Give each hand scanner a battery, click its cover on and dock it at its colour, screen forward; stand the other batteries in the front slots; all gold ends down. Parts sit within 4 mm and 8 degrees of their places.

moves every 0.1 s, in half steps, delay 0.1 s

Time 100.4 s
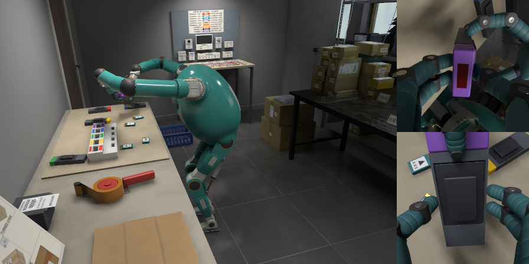C522 R377625714475571434407500536058t500461645i512537647m488537646e431584816 L373616697522572565521431569015t500516644i512484646m488484646e412582606

R527464551513502493500t500497500 L494472463476466477500
R539464569523502488500t500498500 L494462447465448468500
R553470584536502486500 L491452433458436463500
R562482595546504481500 L490454426456428463500e524426501
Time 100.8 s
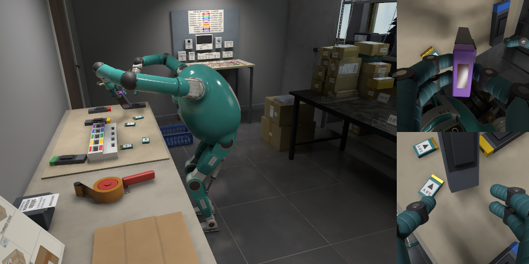C522 R386618728479582447407501537065t500458645i512540647m488540646e440577820 L371609686518582554480449584015t500516644i512484646m488484646e415571604

R565494602551506477500 L488460422455420467500e528428497
R567502602553506478500 L489470420455416471500
R564516596551504479500 L487482416456414475500
R555528584548504481500 L487490414460414480500
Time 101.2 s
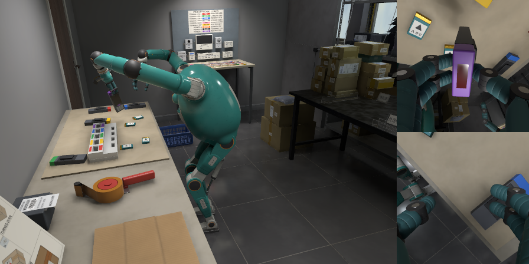C522 R402619752494599484409501541065t500458645i512540647m488541646e447573822 L368603666510595531419490558015t500516644i512484646m488484646e421558603

R539530563538504486500 L487498412461412486500
R526524539523502490500 L487504412463410492500e525464493
R512514519513502495500 L489510418466414496500e523468494
L492512429470422501500
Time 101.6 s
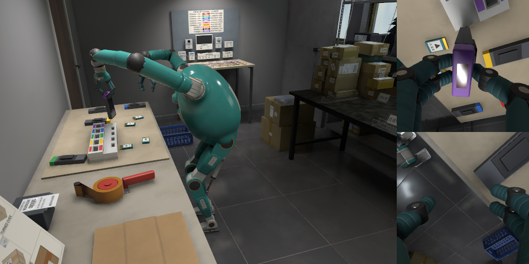C522 R407623760499600500410500543065t500458645i512540647m488541646e448573823 L365604647503600509400503498015t500516644i512484646m488484646e426551601

L494512447478442502500
L496508467486462502500
L498504486494480501500
L500500496498494502500
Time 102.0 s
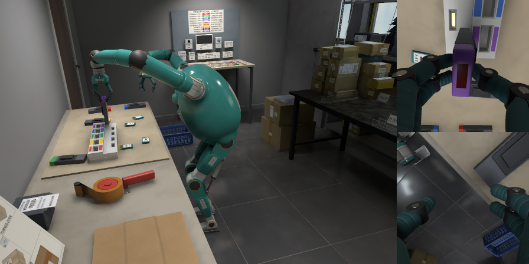C522 R407623760500600500410500543065t500458645i512540647m488541646e447573822 L364606640500600500404500474015t500516644i512484646m488484646e428549601

hold
L500498500
L498498500
L488498499500500498500
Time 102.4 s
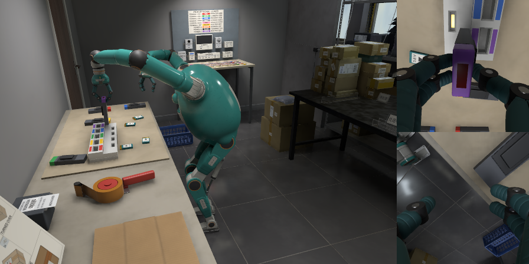C522 R407623760500600500410500543065t500458645i512540647m488541646e447573822 L364606640500600500404500474015t500516644i512484646m488484646e428549601

L474498495
L457500491
L447502488498498498500
L453500489
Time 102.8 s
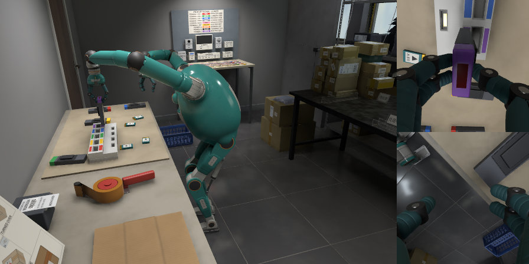C522 R407623760500600500410500543065t500458645i512540647m488541646e447573822 L356606638501600500404501473015t500516644i512484646m488484646e422552607

L465500492
L480506496500500500500
L494516499
L500528500
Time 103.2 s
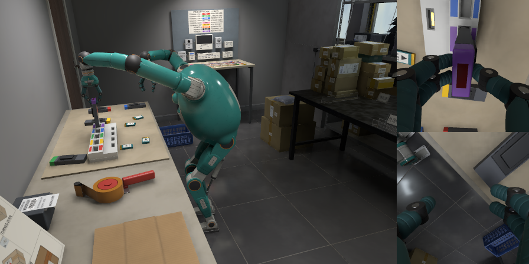C522 R407623760500600500410500543065t500458645i512540647m488541646e447573822 L351608637502600500404502473015t500516644i512484646m488484646e419555610

L502536498
L502536500
L502528500
L500514500
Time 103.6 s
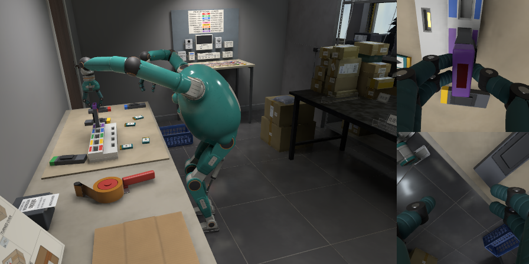C522 R407623760500600500410500543065t500458645i512540647m488541646e447573822 L351616637502600500404502473015t500516644i512484646m488484646e419558608

L500504500
hold
hold
R489498495500508500500 Lt500485494i500514495m500514495
R473496485500520500500 L500496500t500499500i500501500m500501500
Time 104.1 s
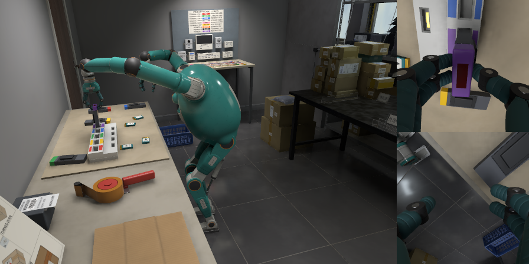C522 R407623760500600500410500544065t500458645i512540647m488541646e446573822 L351616637502600500404502473015t500516644i512484646m488484646e419558608

R450500474500536500500 L500490500t500501500i500499500m500499500
R433508465498550500500e431516466 L498482500t500502500i500497500m500497500
R428520462498558500500e432516462 L498462500t500503499i500497499m500497499
R434530463500556500500e438514461 L500448500t500499499i500501499m500501499
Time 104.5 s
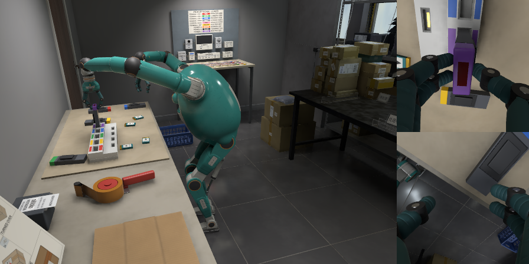C522 R393625753500600500431500572065t500458645i512540647m488541646e433577816 L351612637502600500404502473021t500519645i512481646m488481646e419557609

R451530472500542500500e457516473 L500450502t500506500i500494500m500494500
R469524485500528502500 L500464502t500507501i500493501m500493501
R487514495500514502500 L500482500t500508501i500493501
Lm500496500
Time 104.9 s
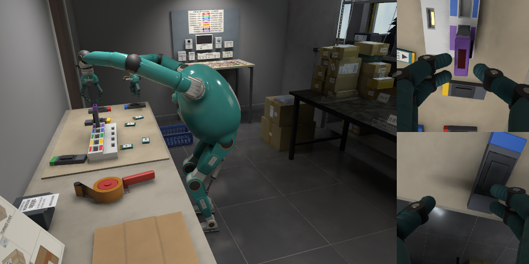C522 R386630749500600500449500586065t500458645i512540647m488541646e426579811 L351604637502600500404502473033t500525645i512475647m488475647e419554612

Li500498500m500498500
hold
Lt500501500i500499500 B500501501
B500504510
B500511526
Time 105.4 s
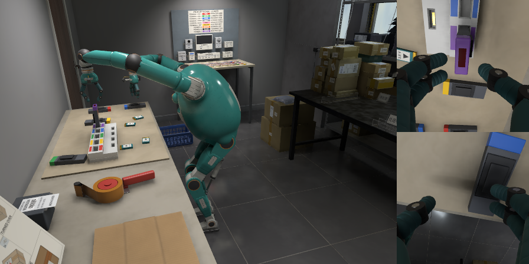C522 R385630748500600500449500586065t500458645i512540647m488541646e425579810 L352604636502600500404502472037t500528645i512473647m488474646e420554610

B499519543
B498526556
B498529564
B498529565
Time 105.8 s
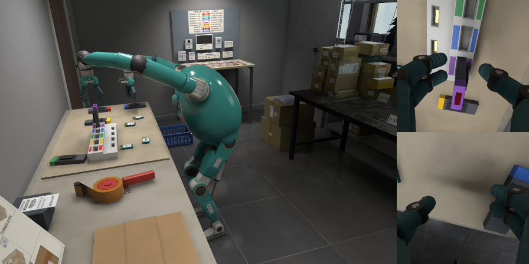C522 R380630719500600500436500577065t500458645i512540647m488541646e409579786 L364604602502600500410502457037t500528645i512473647m488474646e436554588

B498527560
R500500502 B499522549
B499515534
B500507517
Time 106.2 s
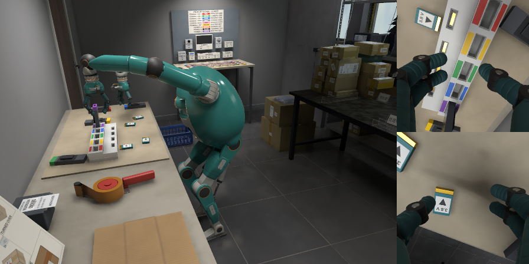C522 R380630691500600500425499567065t500458645i512540647m488541646e398579761 L380604574502600501417502445037t500528645i512473647m488474646e454554570

B501504511
B503508520
B505515538
B506522553
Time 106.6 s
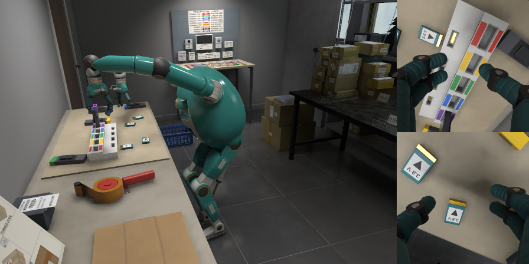C522 R379630682500600500422500562065t500458645i512540647m488541646e393579750 L386603566502600500420502440037t500528645i512473647m488474646e462554563

B507527562
B507528565
B507526562
B506522552
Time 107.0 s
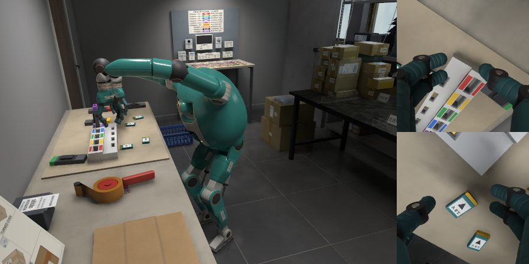C522 R382630646500600500412500547065t500458645i512540647m488541646e383579716 L411604532502600501432502426037t500528645i512473647m488474646e486554544

B505516539
B502509521
B501504511
B504505516
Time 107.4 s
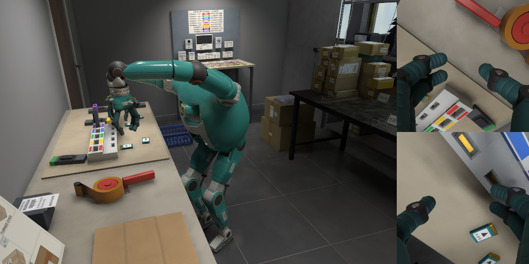C522 R387630627500600500407500538065t500458645i512540647m488541646e381579700 L427604517501600501440502420037t500528645i512473647m488474646e497554538

B508511532
B512518549
B515522560
B516524565
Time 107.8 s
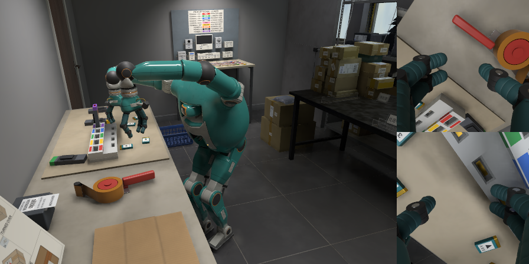C522 R391630607500600500404500527065t500458645i512540647m488541646e377579675 L443604502502600501449502414037t500528645i512473647m488474646e513554529

B515523564
B513521557
B510516546
B507511530
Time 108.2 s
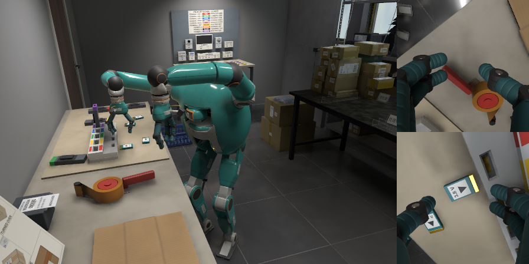C522 R405630572500600500400500508065t500458645i512540647m488541646e377579640 L477604479501600502467502406037t500528645i512473647m488474646e537554520

B503504513
hold
hold
hold
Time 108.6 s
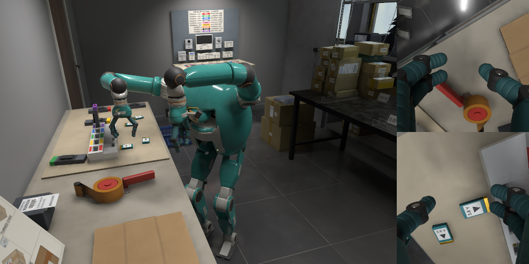C522 R407630568500600500400500506065t500458645i512540647m488541646e378579636 L481604477501600502469502405037t500528645i512473647m488474646e540554520

hold
hold
hold
hold
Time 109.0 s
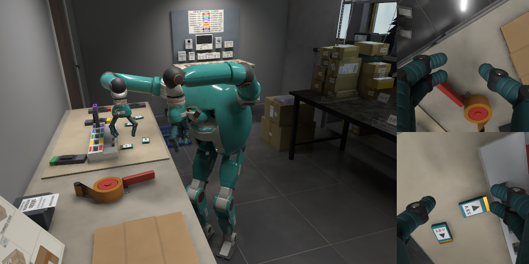C522 R407630568500600500400500506065t500458645i512540647m488541646e378579636 L481604477501600502469502405037t500528645i512473647m488474646e540554520

R484496496500508500500
R465490490500520500500
R435486483500538500500
R410484476500554500500
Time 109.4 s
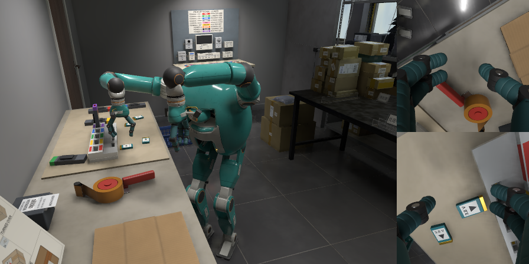C522 R402629567500600500401500516066t500458645i512540647m488541646e378579637 L481604477501600502469502405037t500528645i512473647m488474646e540554520

R392488472500564500500
R383494469500568500500
R379504469500570500500
R381516469500572500500
